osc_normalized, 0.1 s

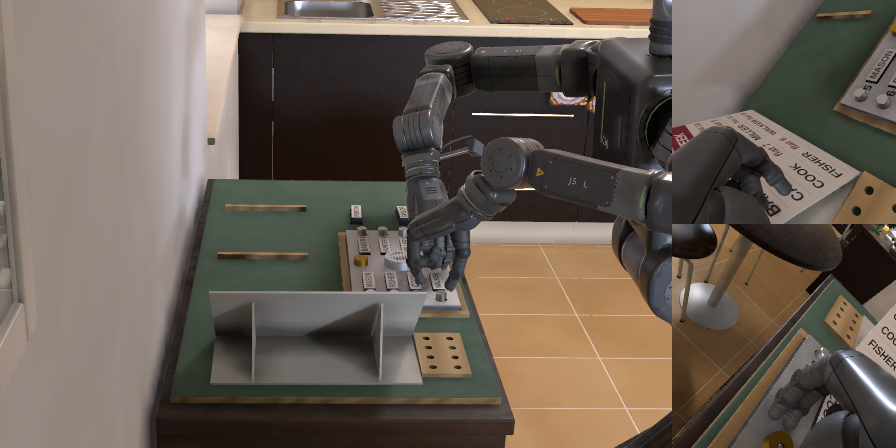R 363 -6 46, 0 0 -100, -18 98 0, 27, tips 8 22 125, 24 64 125, 6 64 125, -10 40 66, -22 39 59. L 405 300 145, 0 0 -100, -91 42 0, 17, tips 15 -24 125, 16 -69 126, 6 -43 74, -10 -40 66, -22 -39 59. Base. Camera 606 1761 804, -4 -93 -37, -100 3 3

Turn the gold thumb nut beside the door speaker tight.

[0.001, -0.037, -0.002, 0.000, 0.000, 0.000, 0.58, 0.010, 0.010, 0.000, 0.000, 0.000, 0.000, 0.000, 0.000, 0.000, 0.000, 0.000, 0.000, 0.000, 0.000, 0.000, -0.004, 0.000, 0.002, 0.000, 0.000, 0.000, 0.65, 0.000, 0.000, 0.000, 0.000, 0.000, 0.000, 0.000, 0.000, 0.000, 0.000, 0.000, 0.000, 0.000, 0.000, 0.000, 0.000, 0.000, 0.000]
